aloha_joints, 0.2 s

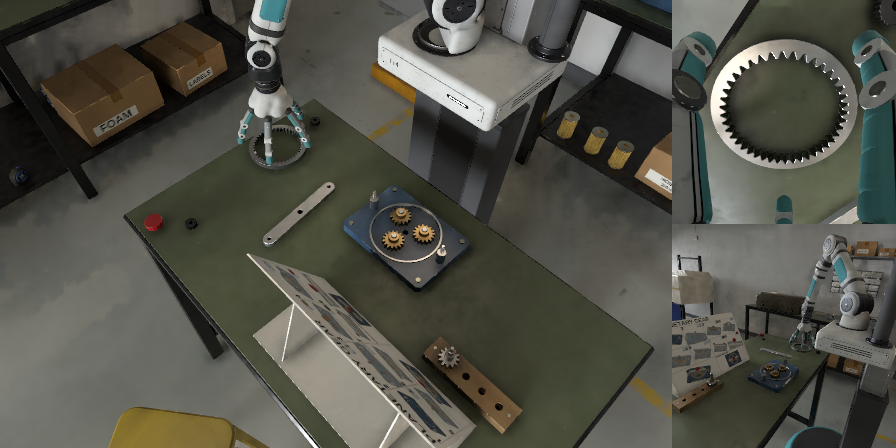R joints 37 34 126 1 20 -116, 387 -241 915, 1 0 -100, 21 98 0, 158, tips 0 -90 147, 86 -28 147, 53 73 147, -53 73 147, -86 -28 147. Torso joints 795. Base. Camera 901 598 1839, -38 -45 -81, -74 67 -3
[0.642, 0.593, 2.200, 0.021, 0.345, -2.021, 1.00, 0.000, -0.090, 0.147, 0.086, -0.028, 0.147, 0.053, 0.073, 0.147, -0.053, 0.073, 0.147, -0.086, -0.028, 0.147, 0.795, 0.000, 0.000, 0.000]

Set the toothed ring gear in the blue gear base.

[0.636, 0.617, 2.189, -0.004, 0.336, -1.991, 1.00, 0.000, -0.090, 0.147, 0.085, -0.028, 0.147, 0.053, 0.073, 0.147, -0.053, 0.073, 0.147, -0.086, -0.028, 0.147, 0.795, 0.000, 0.000, 0.000]
